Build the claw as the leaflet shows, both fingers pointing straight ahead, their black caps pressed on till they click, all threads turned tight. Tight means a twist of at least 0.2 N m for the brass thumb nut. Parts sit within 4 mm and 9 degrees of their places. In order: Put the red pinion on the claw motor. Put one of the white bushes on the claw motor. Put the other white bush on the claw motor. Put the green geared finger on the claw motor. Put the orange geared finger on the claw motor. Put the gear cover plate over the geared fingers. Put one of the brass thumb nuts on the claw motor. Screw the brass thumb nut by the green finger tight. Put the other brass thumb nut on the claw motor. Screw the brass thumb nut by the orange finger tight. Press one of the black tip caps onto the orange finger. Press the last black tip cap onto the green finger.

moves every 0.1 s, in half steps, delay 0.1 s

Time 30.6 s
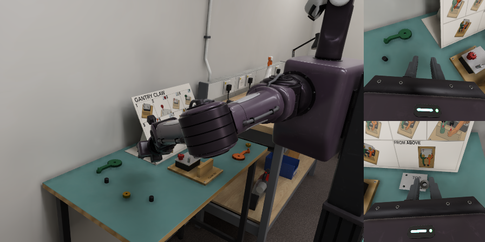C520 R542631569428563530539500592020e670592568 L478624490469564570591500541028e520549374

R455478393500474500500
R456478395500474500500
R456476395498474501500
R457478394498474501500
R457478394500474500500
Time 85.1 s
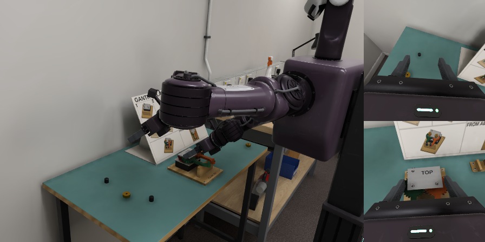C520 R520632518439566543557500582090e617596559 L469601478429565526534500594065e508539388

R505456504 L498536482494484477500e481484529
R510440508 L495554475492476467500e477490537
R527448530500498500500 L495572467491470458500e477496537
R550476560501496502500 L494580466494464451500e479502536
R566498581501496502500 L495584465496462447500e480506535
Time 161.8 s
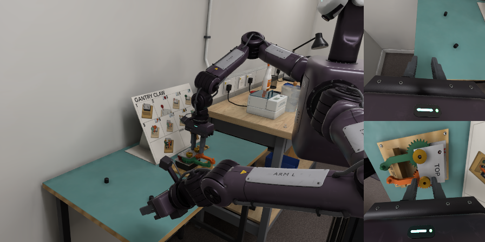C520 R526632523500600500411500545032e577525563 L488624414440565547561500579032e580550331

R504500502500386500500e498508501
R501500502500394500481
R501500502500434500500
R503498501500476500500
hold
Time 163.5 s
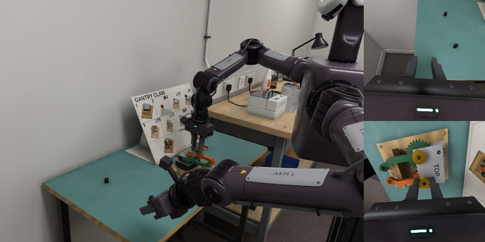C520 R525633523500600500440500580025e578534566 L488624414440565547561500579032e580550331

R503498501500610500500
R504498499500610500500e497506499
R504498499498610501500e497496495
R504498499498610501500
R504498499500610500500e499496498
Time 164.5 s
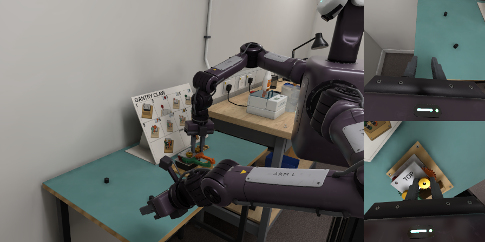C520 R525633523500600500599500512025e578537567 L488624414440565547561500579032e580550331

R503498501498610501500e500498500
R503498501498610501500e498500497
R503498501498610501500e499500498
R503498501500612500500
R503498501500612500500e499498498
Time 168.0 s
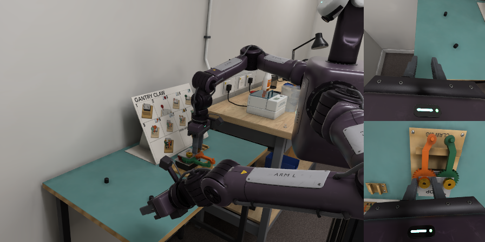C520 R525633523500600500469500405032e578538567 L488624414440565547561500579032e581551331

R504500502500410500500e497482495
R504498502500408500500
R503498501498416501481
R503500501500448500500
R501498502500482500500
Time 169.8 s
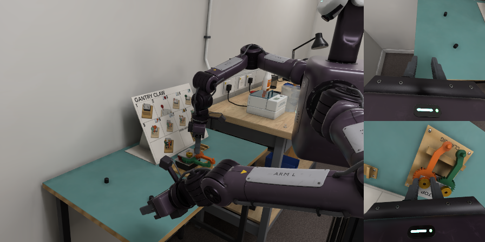C520 R526633523500600500480500402025e579539568 L488624414440564547561500579032e580550331

R503500501500522500500
hold
hold
R501500502500502500510
R501500502500502500507
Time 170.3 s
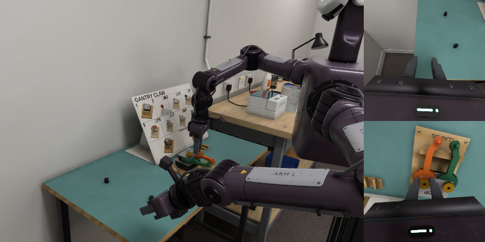C520 R526633523500600500467500406024e578539568 L488624414440565547561500579032e580550331

hold
hold
hold
hold
R504494499 L502498503500500500504
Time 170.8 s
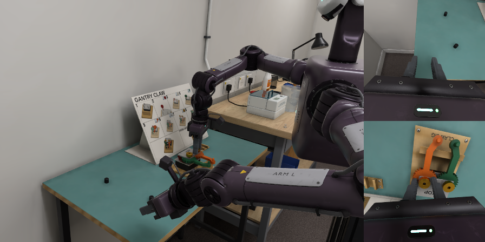C520 R525633523500600500466500406031e578539568 L488624414440565547561500579032e580550331

R503482501 L493500514500498500500
R502466503500498500500e503466498 L482504531
R504450507499490498500e504444492 L468510553501496502500
R507440510498478494500e508436490 L454514572501492502500
R511456519498460489500e504450488 L445516587501492502500
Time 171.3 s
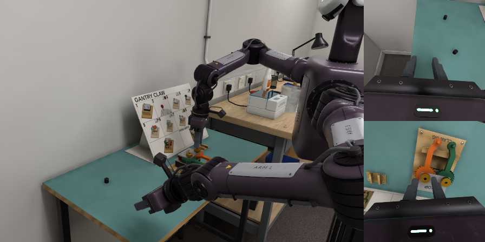C520 R526622523502600500474500403031e580529567 L481627425438564545559499581036e563548337

R513476530499446484500e496466483 L439518596499490503500e377502575
R515490533500440483500e487464473 L437518600499490503500e386510589
R515494533500438483500e483466468 L438518602501490502500e399514597
R515496533503438483500e480474467 L437516600502490503500e411516604
R515496533506438484500 L438518597501490502500
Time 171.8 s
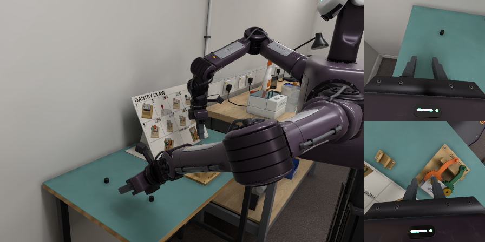C520 R529619532516599505529500404031e578520561 L463632452433563540551500586036e535550361

R513496534509438484500 L438518597501490502500
R512496535510438486500 L438518597499490503500
R512496535511438488500 L444516588499490503500
R512496535514438488500e488480467 L452512578501492502500
R510496537515436490500e490478468 L466510557501494502500
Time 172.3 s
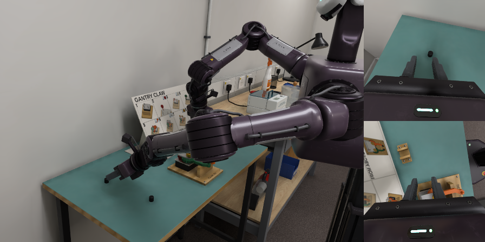C520 R532619542520594526578500438031e575514553 L447638478429561535544500590036e523558390

R506496534516438492500e496480476 L477506534
R506494534517438493500e500484486 L488500515500498500500
R506494534516438494500e506490498
R505496533517438496500
R502496532517438500500
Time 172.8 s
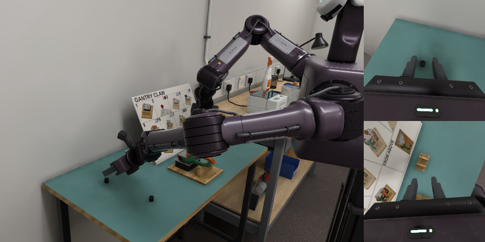C520 R533618551503588548600500493031e577509551 L444639482428561533542500591036e522560396

R501496531517440503500e521492520 L502498499
R501496531517440503500e528504539
R501496531516438506500e541522561
R500496529516438509500e560538582
R501496526514438510500e585554597
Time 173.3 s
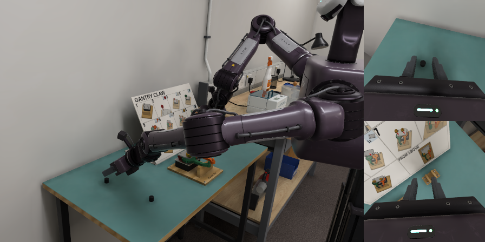C520 R533617560469579553587501550031e588511565 L443639482428561533542500591036e522560396

R500494524514440510500e611558597
R502494521511450509500e616550576
R502496513508460509500e620558559
R500496507507464510500e631584552
R500496507506464508500
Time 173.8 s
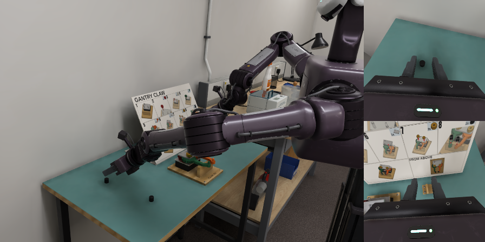C520 R533616565441571539556501583031e622529585 L444639482428561533542500591036e522560396

R502494511506464508500
R501496509504466509500
R500496507504470509500
R502494506503474508500e560540479
R502496503503484505500
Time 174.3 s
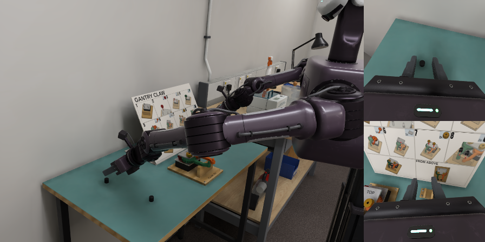C520 R533615568427565523530500595031e653553583 L444639483428561533542500591036e522560396

hold
R499496498
hold
hold
R502498496
hold
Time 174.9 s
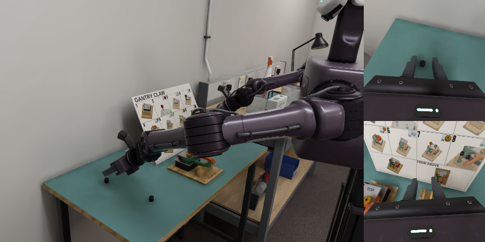C520 R533615568426564522528500596031e654553583 L444639483428561533542500591036e522560396

L500498493
hold
hold
L502500499
L499508498
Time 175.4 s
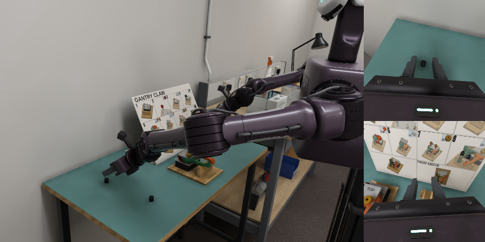C520 R533615568426564522528500596031e654553583 L443639482428561533542500591036e522560396

L494518499
L492526498
L492530498
L493528500501500502500
L496522501
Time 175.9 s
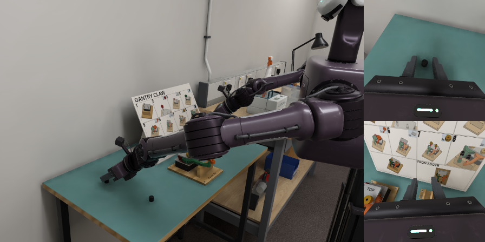C520 R533615568426564522528500596031e654553583 L441646483428561533542500591036e523564400

L497510499
hold
hold
L502498496500500500464
hold
hold
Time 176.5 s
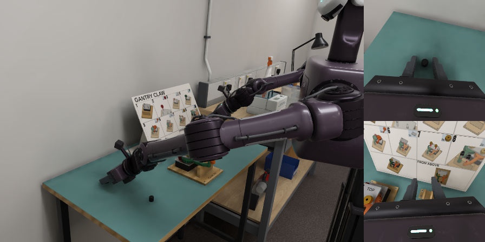C520 R533615568426564522528500596031e654553583 L440648483428561533542500591036e523565401

hold
hold
hold
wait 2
L503484498
L507468500
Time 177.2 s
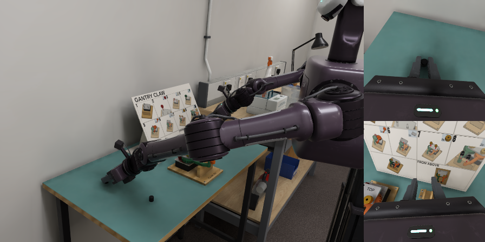C520 R533615568426564522528500596031e654553583 L441646483428561533542500591015e523565400

L525458505500504500500e496474483
L551456511500510500500e497470473
L578464520500516500500e499472467
L599474525500520500500e502480470
L608478528500522500500e503484472
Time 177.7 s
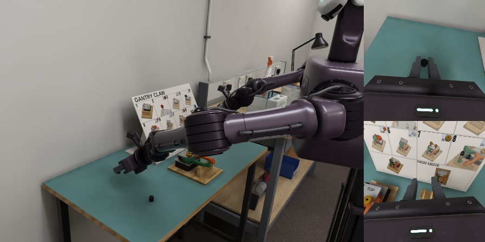C520 R533615568426564522528500596031e654553583 L457637487432561541552500585015e522557392

L608478528500522500500e503486479
L608478528500522500500e502486482
L609478530500522500500e501488487
L608476528500522500500e501490494
L610478527500522500500e499492496
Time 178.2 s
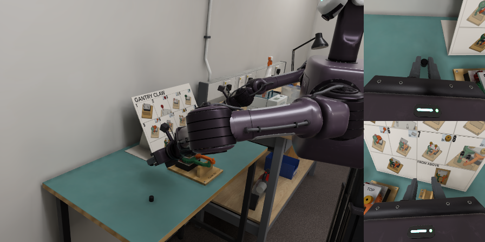C520 R533615568426564522528500596031e654553583 L487631495442561554568501573015e523553387

L611478529502522499500e499494503
L609478530502522499500e497492509
L610478527500522500500
L610478527500522500500
L610478527500522500500
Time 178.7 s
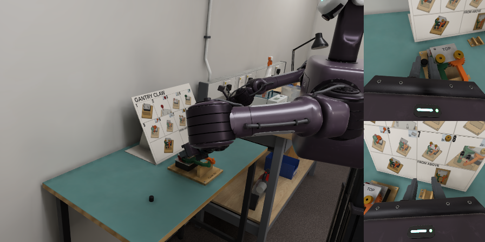C520 R533615568426564522528500596031e654552583 L517625503455561565582500557015e522552389

L607480527500522500500
L595490523500520500500
L578502520500516500500
L548516511502510499500e496504527
L521524503e500506517
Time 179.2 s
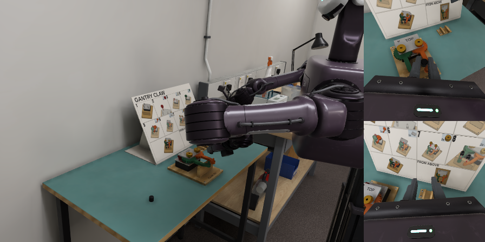C520 R533615568426564522528500596031e654553583 L540624509466561571590500543015e521554397

L506516498
hold
hold
hold
L502500499
L502502499
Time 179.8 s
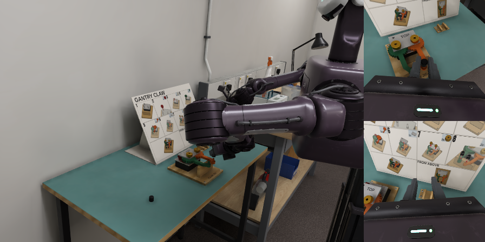C520 R533615568426564522528500596031e654553583 L541626509466561572590500543015e521554398

L503506501
L503508498
L503510498
L501510497
L501510497
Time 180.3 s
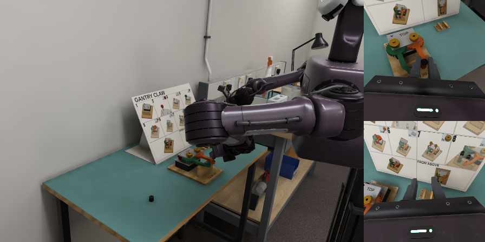C520 R533615568426564522528500596031e654553583 L541629510466561572590500543015e521555399

L501510497
L502510499
L502510496
L501510497
L501512497
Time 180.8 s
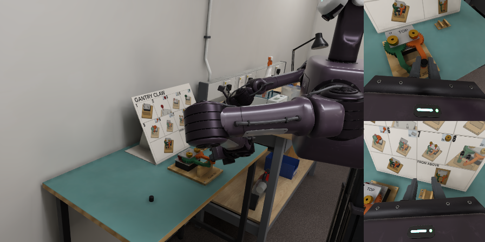C520 R533615568426564522528500596031e654553583 L541631510466560572590500543015e521556400

L501516497498500501500
hold
L501500497499500498500
hold
hold
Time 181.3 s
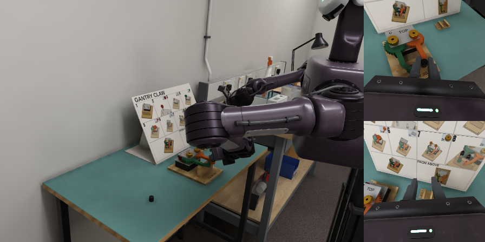C520 R533616568426564522528500596031e654553583 L541632510466560572590500543015e521557400

hold
hold
hold
L502500496497502499500
L501500494497502499510
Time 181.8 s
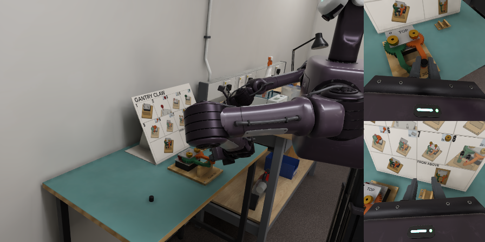C520 R533615568426564522528500596031e654553583 L541632510466560572590500543015e521556400

L501500494498500501507
hold
hold
hold
hold
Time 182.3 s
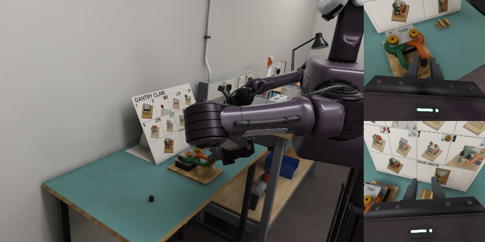C520 R533615568426564522528500596031e654553583 L541632509466561572591501543022e521556400

L502494499
L502480499
L498464497
L488448486500496500500
L474444472499490498513
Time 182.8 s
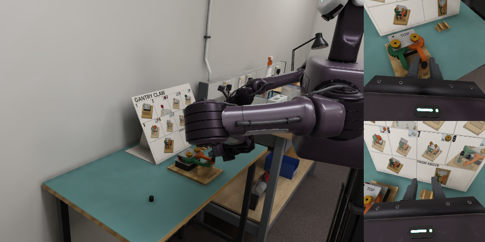C520 R533615568426564522528500596031e654553583 L540625508465561571590501544022e521554396

L445476448499478498500
L421512425497470499500
L411530415496468498500
L409532412496466498500e516494441
L412534412497466499500
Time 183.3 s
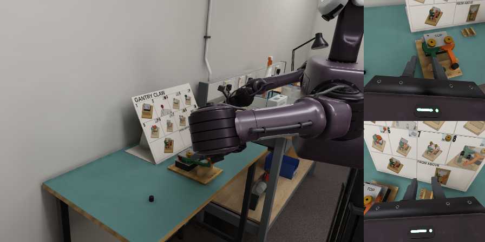C520 R533615568426564522528500596031e654553583 L519626489449564558575500566035e525552380

L413532414497466499500
L415532413498468497500
L416532414498468497500
L422528420497470499500
L433524429497474499500
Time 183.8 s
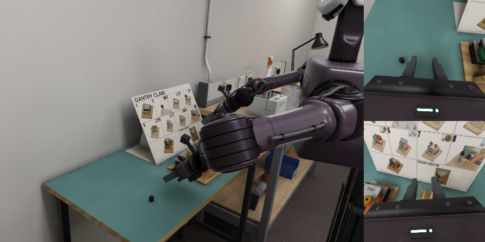C520 R533615568426564522528500596031e654553583 L495635467435566539552501585035e531553368

L450518447499480498500e506500491
L468512466499486498500
L486504483
L497500492500498500500
hold
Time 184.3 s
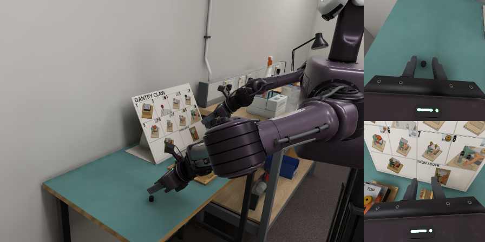C520 R533615568426564522528500596031e654553583 L487638459432567531543501590035e532553366

hold
hold
hold
L503500501
hold
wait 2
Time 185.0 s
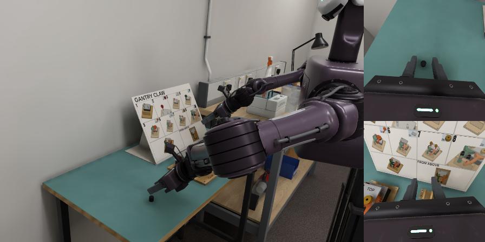C520 R533615568426564522528500596031e654553583 L487638459432567531543501590035e532554366

L499510498
L496520501
L494528502
L492532503
L494530502
L496522501
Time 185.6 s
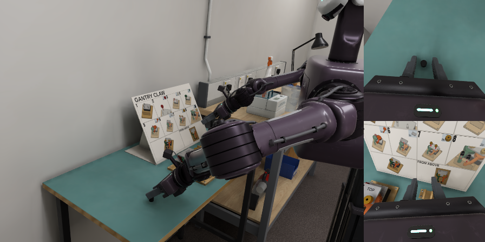C520 R533615568426564522528500596031e654553583 L485645460432567531543501590035e530557370

L499512498
hold
hold
L502498499501500502465
hold
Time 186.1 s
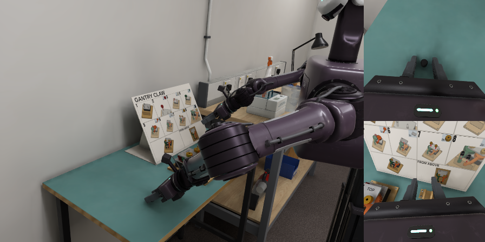C520 R533615568426564522528500596031e654553583 L485648460432567531543501590035e530557370

hold
hold
hold
hold
hold
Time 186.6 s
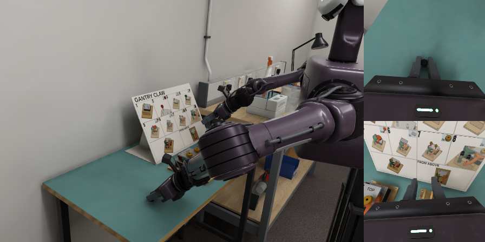C520 R533615568426564522528500596031e654553583 L485648460432566531543501590015e530557370

hold
L502484499
L506468501
L519458514500502500500
L537456530500506500500
L560462549500512500500e488492522
L577470564500516500500
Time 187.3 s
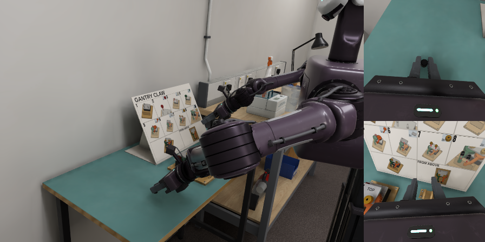C520 R533615568426564522528500596031e654553583 L491639465433566534546501589015e529555371

L583472570500516500500
L583474570500516500500
L585474568500516500500
L585472568500516500500
L583472570500516500500
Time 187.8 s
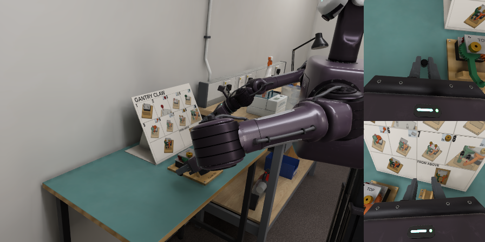C520 R533615568426564522528500596031e654553583 L513631484439566544559501581015e525561384

L582474568500516500500e493544572
L573478559500514500500
L562484550500512500500
L544496533500510500500
L528504520
